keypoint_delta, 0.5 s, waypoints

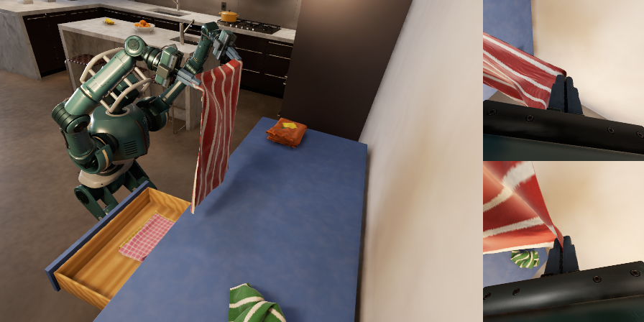R -109 328 862, 90 36 -26, 33 -93 -14, 2. L 16 329 1172, 60 32 -73, 34 -93 -13, 2. Base. Camera 1761, 6 57 82, 100 -10 0

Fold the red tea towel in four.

R495487501505486499501494500 L494487501503493500507485498
